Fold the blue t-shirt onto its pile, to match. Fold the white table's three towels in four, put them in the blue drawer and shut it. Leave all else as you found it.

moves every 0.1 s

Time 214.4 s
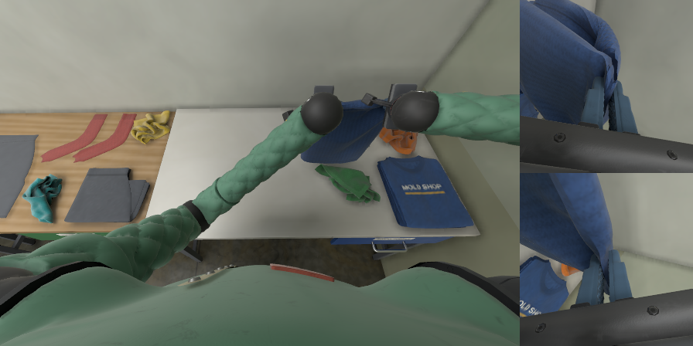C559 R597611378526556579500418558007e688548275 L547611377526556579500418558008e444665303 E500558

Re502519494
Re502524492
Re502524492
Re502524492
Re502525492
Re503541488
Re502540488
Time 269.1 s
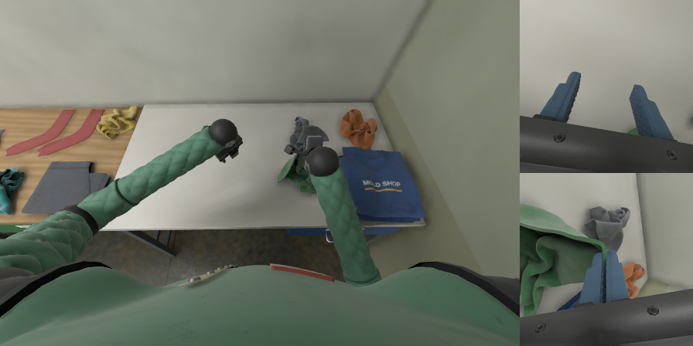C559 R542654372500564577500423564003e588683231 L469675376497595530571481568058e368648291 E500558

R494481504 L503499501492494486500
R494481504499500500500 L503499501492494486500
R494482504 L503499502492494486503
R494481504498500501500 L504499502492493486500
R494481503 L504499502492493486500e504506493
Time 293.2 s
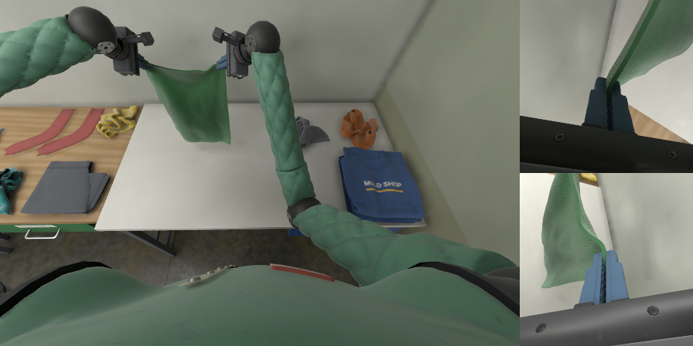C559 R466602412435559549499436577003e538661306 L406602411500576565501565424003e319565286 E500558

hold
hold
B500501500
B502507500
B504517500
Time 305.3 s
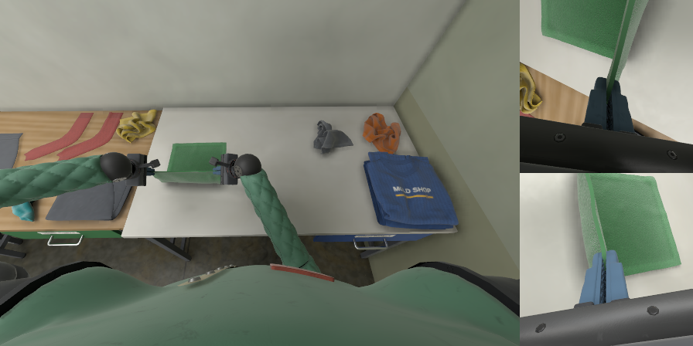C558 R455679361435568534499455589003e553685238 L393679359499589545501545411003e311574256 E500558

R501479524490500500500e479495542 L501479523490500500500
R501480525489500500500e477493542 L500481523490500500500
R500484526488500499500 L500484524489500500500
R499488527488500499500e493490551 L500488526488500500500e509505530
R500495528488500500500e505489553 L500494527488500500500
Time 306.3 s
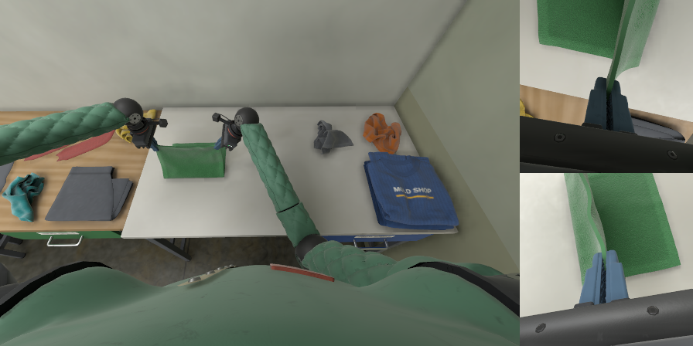C559 R454678389436577504499494600002e545676279 L391678385500600506500506400003e321582282 E500558

R502520523491501500500 L501519521491500501500
R501520522491500500500 L501519521490500501500
R500520522490500500500 L500520521490500500500
R500520522490500500500 L499520520491499500500
R500520522491500500500 L500520520491500501500
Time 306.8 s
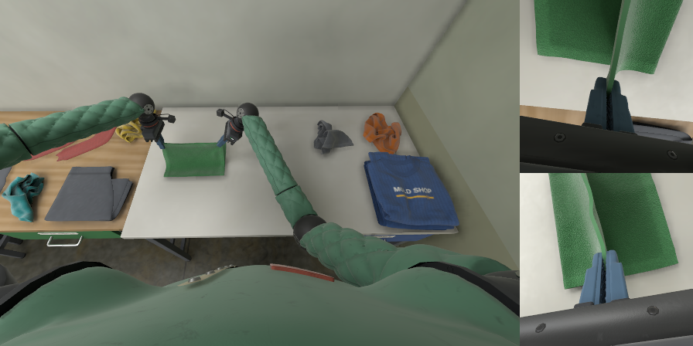C559 R453690401436576490499512599002e544670292 L391690396500599488501488401003e331590297 E500558

R501520522491500500500 L500519520491500501500
R501520521491501500500 L501520520491500500500
R500520520491501500500 L500521520492500500500
R500521520492500500500 L500522519492500501500
R500521519492500500500 L500521518492500501500
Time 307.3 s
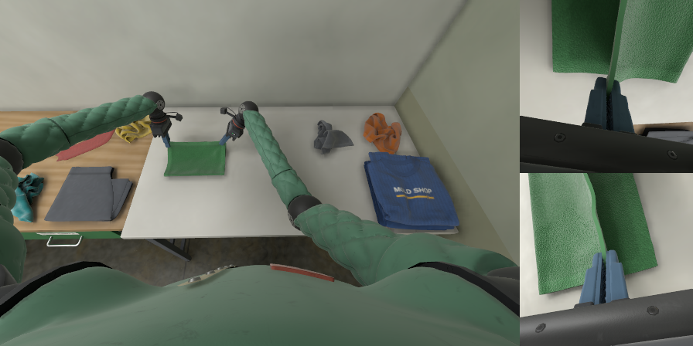C559 R452702412436574478499528596002e539661305 L390702407500596472501472404003e344599311 E500558

R501518515493500499500 L501517514493500500500e535514530
R501512510495500499500 L501512509495500500500
R501505504 L500505504
R501500500
hold
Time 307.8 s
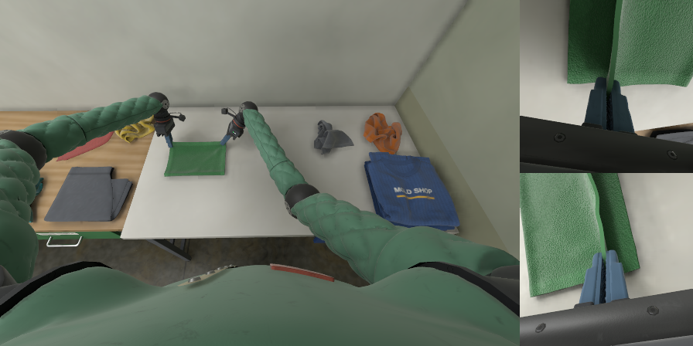C559 R452707415437573474499534594002e536655312 L390707410500594466501466406003e352602318 E500558

L501497499
R502498499499500501500
hold
R501499500
L501498500
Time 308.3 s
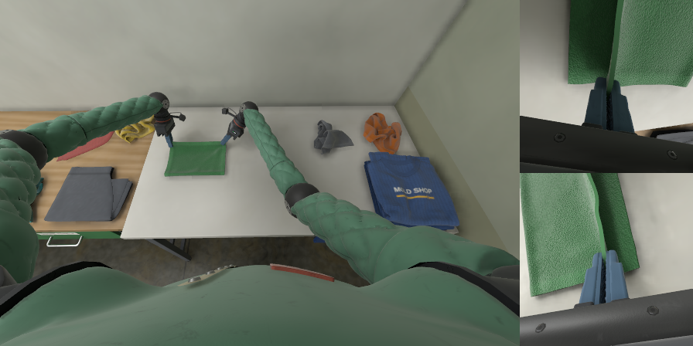C559 R452707416436572473499534594002e536654313 L390707410500594466501466406003e353602318 E500558

hold
hold
hold
hold
R501501502 L500503502499500500500
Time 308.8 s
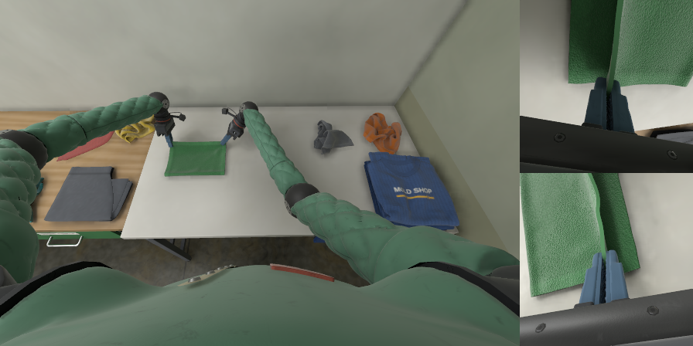C559 R452707416436572473499534594002e536655313 L390707411500594466501466406003e353602318 E500558

R501504504500501500500 L500507504
R501503503
L501500500
hold
R501498498
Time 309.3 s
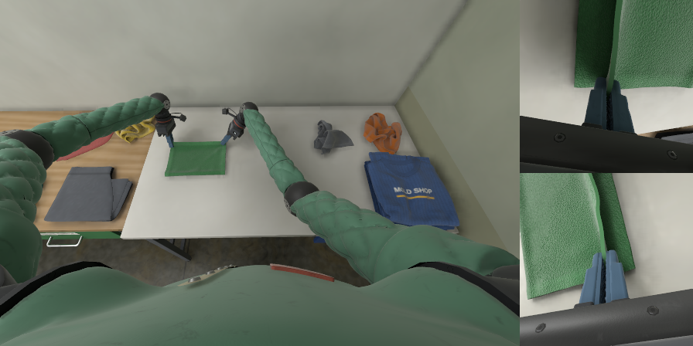C559 R452709417436572474500534594002e536654314 L390709412500594466501466406003e355603319 E500558

hold
hold
hold
L501498498
hold
hold
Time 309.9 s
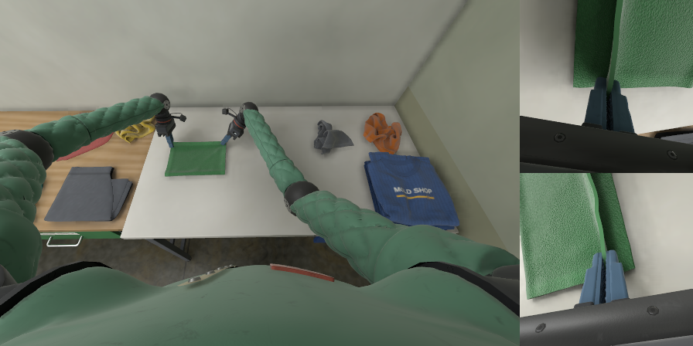C559 R452709417436572474500534594002e536653314 L390709412500594466501466406003e355603319 E500558

hold
R502498498500500500511 L501498499500500500510
hold
R501498499
hold
R501498499500500500511 L501498499500500501511
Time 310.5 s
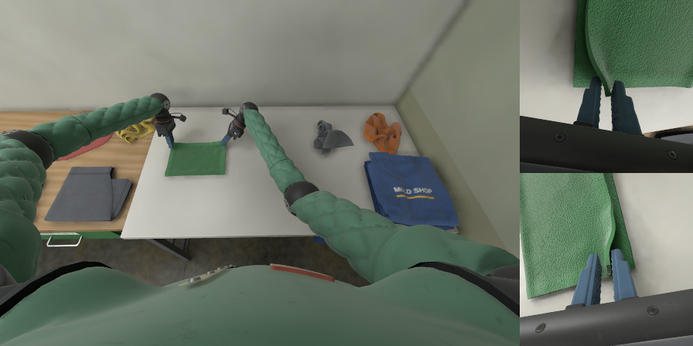C559 R452709417436572474500534594013e536654314 L390709412500594466501466406013e355603320 E500558

hold
L501498499500500500500
hold
hold
R503491504502500500500 L501490505502500500500
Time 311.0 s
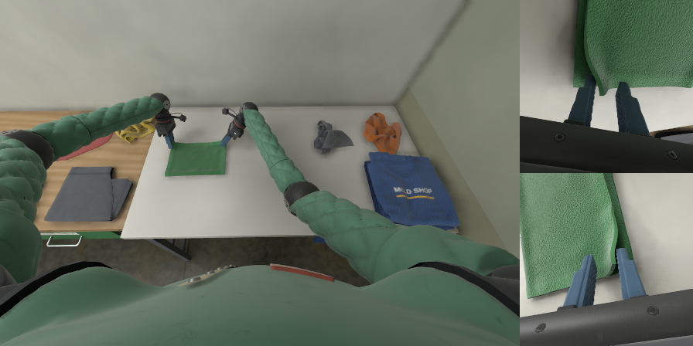C559 R452709417436572474500534594024e536654314 L390709412500594465501465406024e355603320 E500558

R506483509504500500504 L501482512505499500504
R510477511506503499500 L501476515507497501500
R512476508506507498506 L502475512508494503506
R513478500504511496500 L505477507508489504500
R514482492501514495500 L508481502506486505500
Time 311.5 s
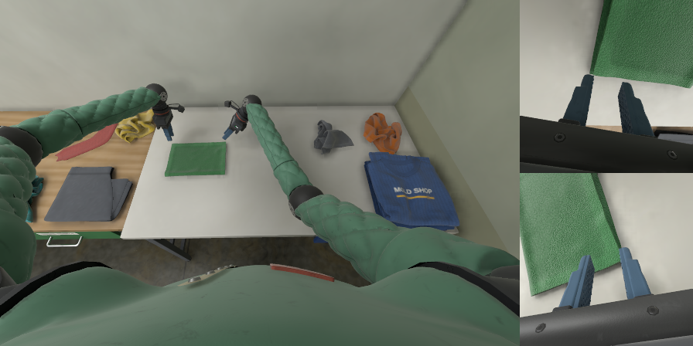C559 R457699421437576486510526596030e540657310 L390699418499597477510477403030e351599318 E500558

R514485485500516494500e502515478 L512486500505485505500
R513487481500516494503 L515487500504485505504
R513489478500517494500 L517488500504485505500e507499507
R513490476500517494500 L519490500504485505500e508500508
R512491475500516494500 L521491500505485505500e509502508
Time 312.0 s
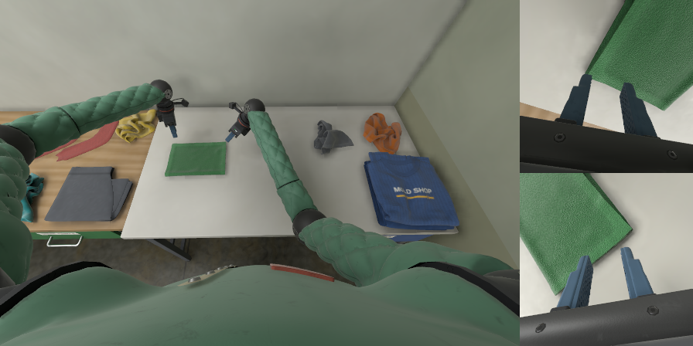C559 R464693412445583504541523588033e543668294 L398693419496599484538487409034e350597318 E500558

R511493474500515494504 L523492499505486505503
R510494475500516494500 L523493499505486505500
R509496476500517494500 L523495499504485504500
R506497480500516495500e502507485 L522496499504485504500
R504499482500516496500e509505490 L523498499504484504503
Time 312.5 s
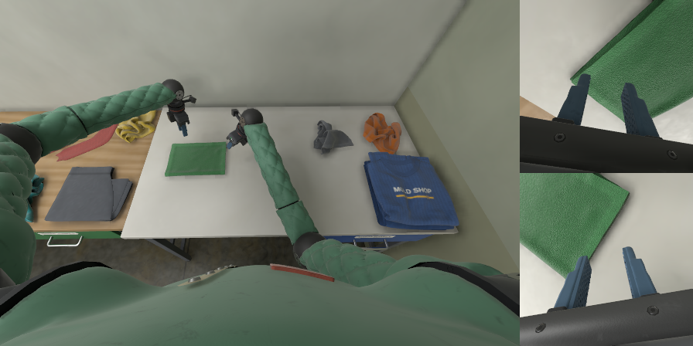C559 R468691400457588519567517572037e544676279 L409691420491599490562498422037e352598321 E500558

R502499485501515498500e504504489 L524499499503484503500
R500501485501515500504e494505484 L524500499502483502500
R497501485502515500500e496505486 L525501497502483502500
R495502485502515500500e503503490 L526502497502483502500
R494503486502516500500e498502489 L528503497502483502500
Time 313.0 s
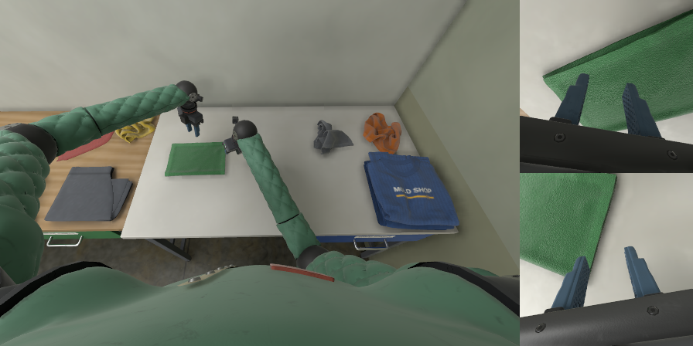C559 R467692393466588532585514551041e546679269 L421692419489599491583505444040e358602324 E500558

R493506487502516500500e488502486 L530505497502483502503
R491507487502515500500e490502489 L531507496502483502500
R490507488502515500503e498501496 L530507497502483502504
R489508488502516500500e502500501 L533508497502483502500
R487509488502515500504e499500502 L534509496502483501500
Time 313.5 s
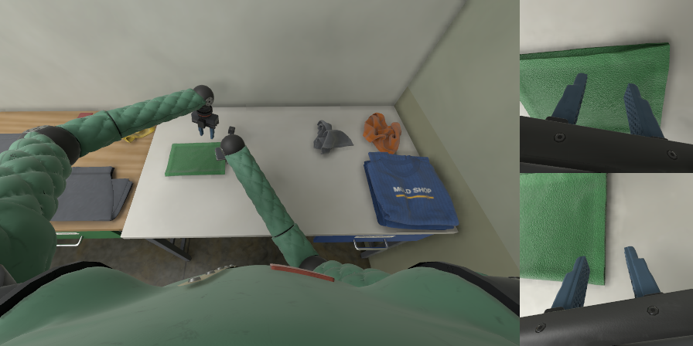C559 R462696387477587543596513525043e545681262 L437696418488599491596509473044e367608328 E500558

R486511488502515500500e489499498 L534511496502483501500
R485511490501514500500e488498500 L531511496502484502500
R489507493501509500500e500497510 L521506497502490502500
R498502498501504500500e514497520 L508501498
R502500499e519497523
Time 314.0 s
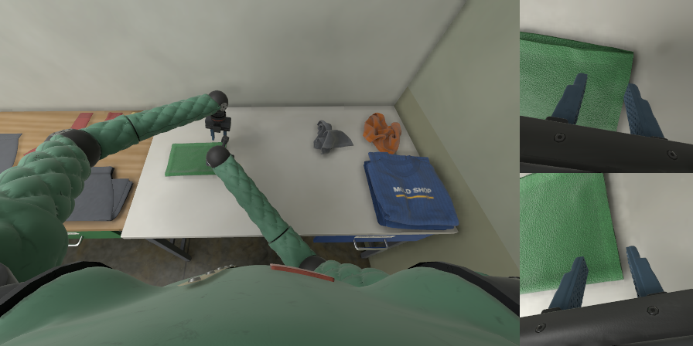C559 R456701383487586549599512506045e545681263 L449701417488599491599512495044e375613331 E500558

R500499499e516496522 L503499499500499500503
R497502497500502500500e504497513 L508501498500496500500
R494504496500505500500e492498504 L514504497501494500500
R495503495500504501500 L511503497501496500500
hold
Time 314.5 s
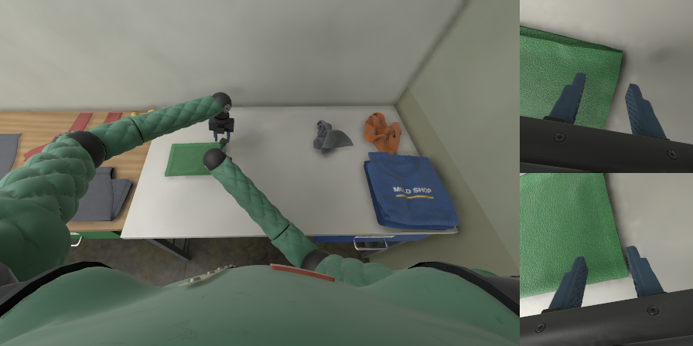C559 R454703382489586550599512501045e548680266 L453703417488599491599512500047e377615331 E500558

hold
hold
hold
hold
R500502499 L500503500
R499507499501501499500 L499508500
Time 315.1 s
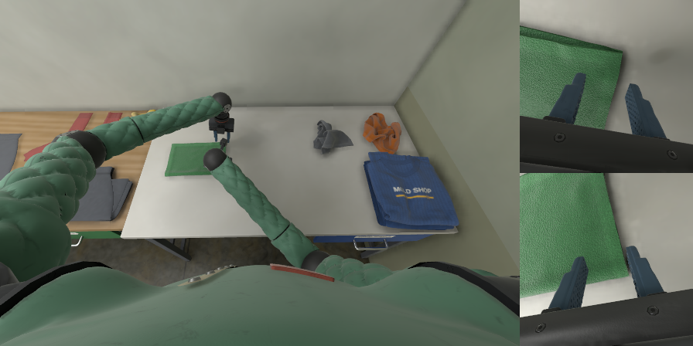C559 R454703382488586550599513501045e548680266 L453703417488599491599512501047e377615331 E500558

R498513499 L498514499500499501500
R498516498 L497517499
R499514498 L498516500
R500509499 L499510500
R500505499 L500505499
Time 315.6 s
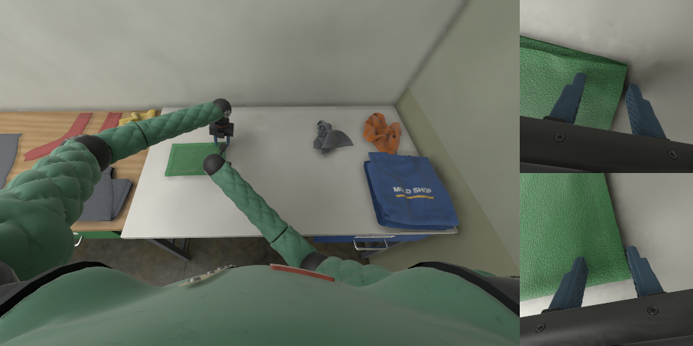C559 R453711382490586550599512500045e547680265 L451711417488599491599513502047e380618330 E500558

hold
hold
hold
hold
R501500499 L501500499
R501500500 L501501499
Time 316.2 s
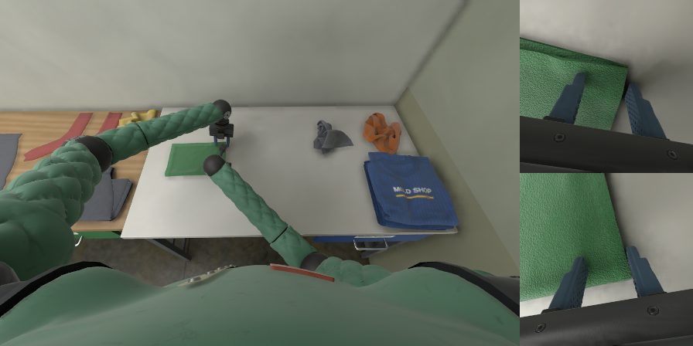C559 R453711382490586550599512500045e547680265 L451713417488599491599513501047e380619330 E500558

R501500500 L501501498
R501500500 L500500499
R501500500 L500501499
R501500500 L500501499
L501501498
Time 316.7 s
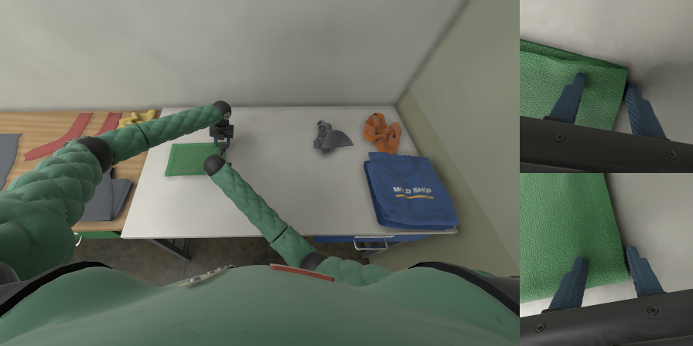C559 R453712382490586550599512500045e547680265 L451714417488599491599513501047e380619330 E500558

R500499500500500500490 L500500499500500500493
R499500500500500500490 L499501499
R498501500500500500490 L498500499500500500486
R497501500500500500496 L497500498
R497500500500500500490 L497500498500500500490
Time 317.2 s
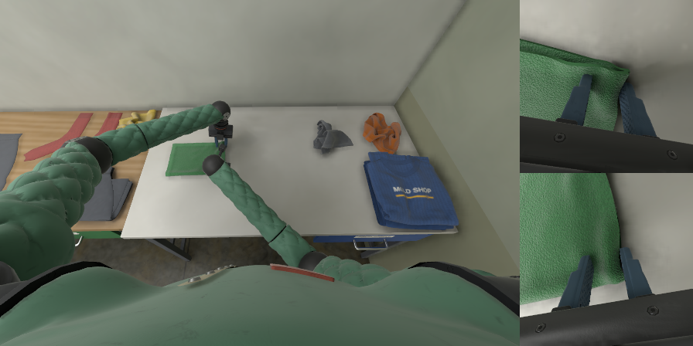C559 R451713383490586550599512500026e546680266 L450714417488599491599513501025e379620330 E500558

R498500500 L497500499500500500490
R499500500500500500490 L498500499500500500495
R498500500500500500490 L498500499
R499500499500500500495 L498501499500500500492
R498500499 L498501499
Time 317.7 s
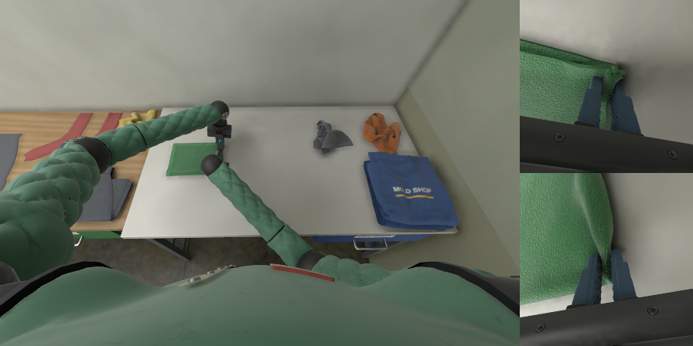C559 R450713383489586550599512501012e544680266 L448714418488599491599513501012e379619330 E500558

R498501500500500500494 L498501498500500500494
R498501500500500500494 L497500498500500500494
R498502499 L497501498
R498502499 L497501499
R499501499
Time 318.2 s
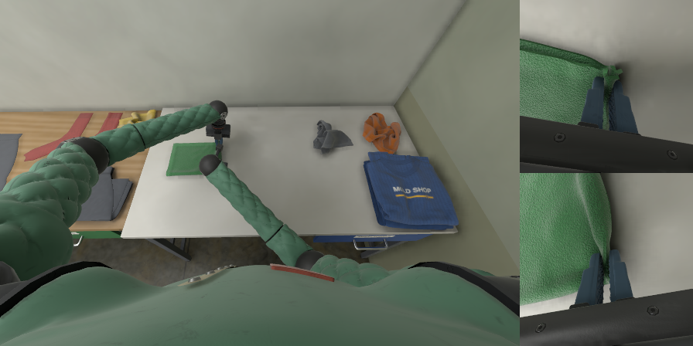C559 R448712383489586551599512501008e543680267 L447713418488599492599512502008e378619329 E500558

R500501499 L499501498
L499500498
hold
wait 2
R499497499 L498496498
R497492499499500499500 L496491498500501499500
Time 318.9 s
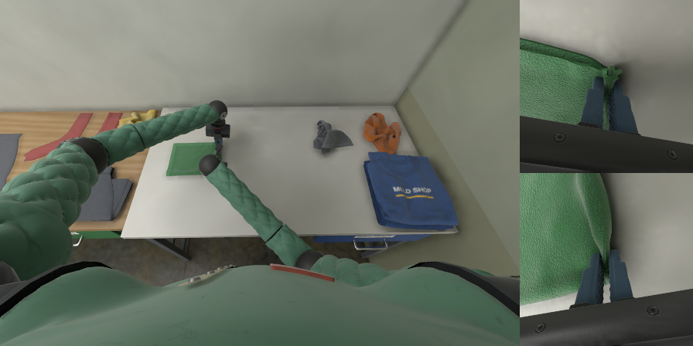C559 R448712383490586551599512501008e543680266 L446713418488599491599513502008e377619329 E500558

R494485499e498495518 L493484499
R491480499499500499500e504492527 L491479499499500498500
R490478499500500499500e499492525 L491477499499500498500
R489478499500500498500e490492519 L489478499500500498500
R487480498499500497500e490491523 L488480499500500497500
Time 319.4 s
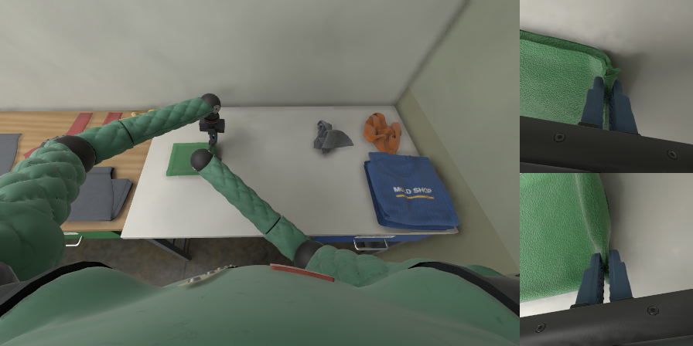C559 R443703382492586550600509500008e543677274 L442704417491599491600509501008e370615326 E500558

R486480499500500496500e494488531 L485481499500500496500
R485483499500500496500e491487529 L485482499500500496500
R484484499500500496500e490486529 L484483499500500496500
R483486498499500496500e489485530 L484484498500500496500
R483487498500499496500e486486525 L483485498500501495500
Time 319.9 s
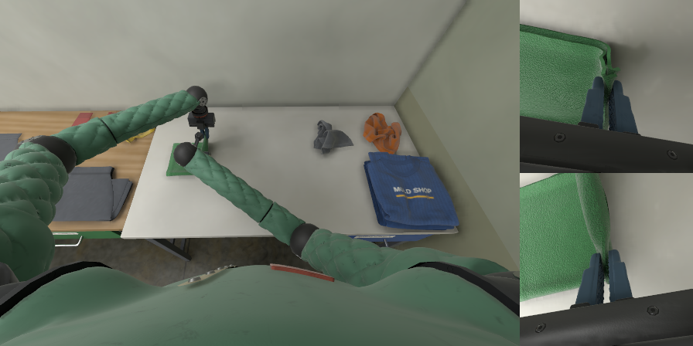C559 R435695382498587549600502500008e540671287 L434695417498600491600502501008e362611322 E500558

R482487498500499496500e480486519 L482486498500500495500
R482488498500500496500e481485521 L482488498500500496500
R484491498500500496500e486485523 L486490498500500497500
R490494499e490487521 L490493498500500497500
R496497499e493491512 L495496498
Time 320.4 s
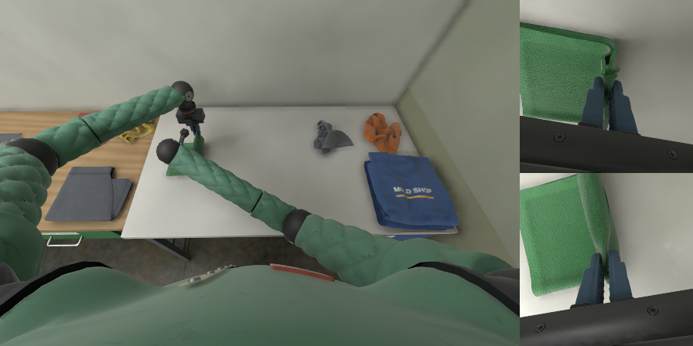C559 R426691382504587550600495501008e535666296 L425690416505599491600495501008e355608317 E500558

Re494495506
R501498498500500500500 L502498499
hold
hold
hold
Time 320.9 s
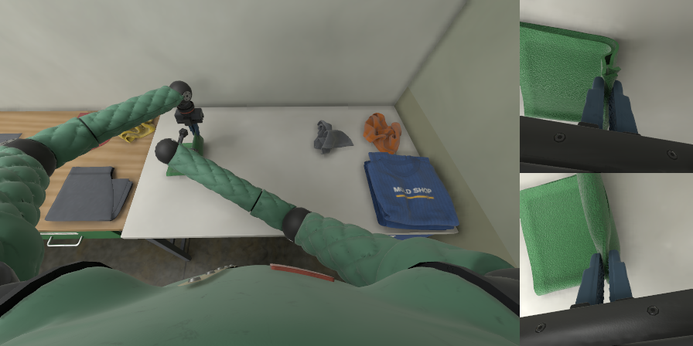C559 R426691382504587550600495501008e534665297 L424690416505599491600495501008e355608317 E500558

R500499499
hold
hold
hold
Re499494511
Re505488523
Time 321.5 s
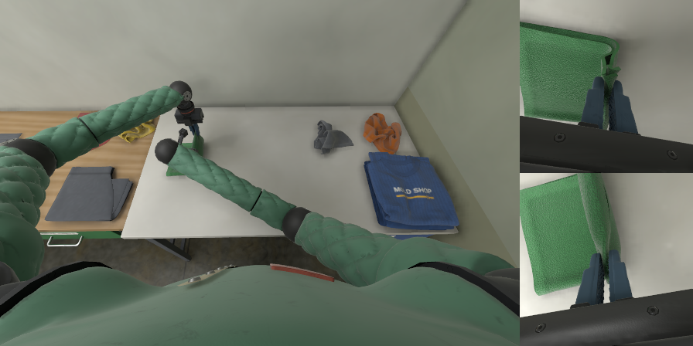C559 R426691382504587550600495501008e535665298 L425690416505599491600495501008e355608317 E500558

Re510483532
Re511480534
Re509479533
R501498499e508478532
Re506476533
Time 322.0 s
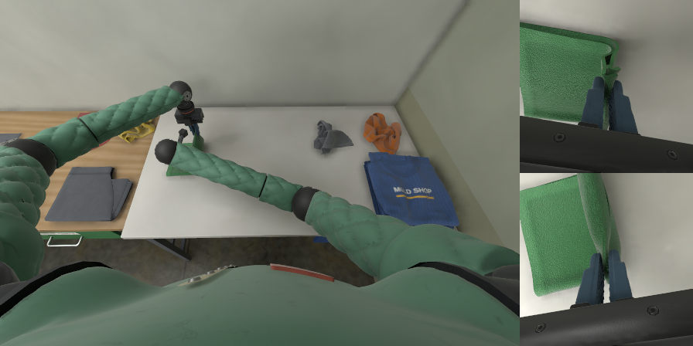C559 R425691382504587550600495501008e543656313 L425690416505599491600495501008e354608317 E500558

Re505476531
Re504475530
Re502473530
Re501472528
Re500472527
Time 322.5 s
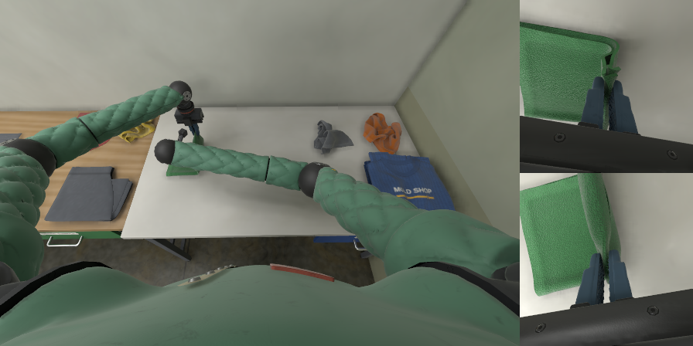C559 R425691381504587550600495501008e547643328 L424690416505599491600495501008e354608317 E500558

Re498471526
Re497470525
Re495469524
R499499498499500499500e492473520 L499499498
R495500498e485486509 L495500498500500498500
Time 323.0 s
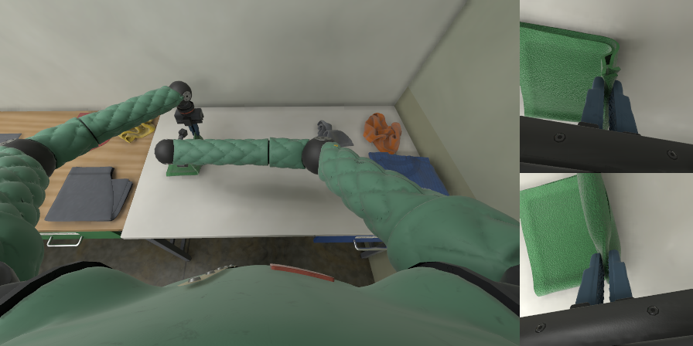C559 R425691381504587550600494501007e548628341 L424690416505599491600495501008e354608316 E500558

R489501498499500498500e478495501 L489502498500500496500
R483504498498500497500e471498496 L483504498500500495500
R480506498498500496500e465498494 L480507498500500494500
R479507498498500496500e464498493 L479508498501500493500
R480508498498500496500 L479510498501500493500
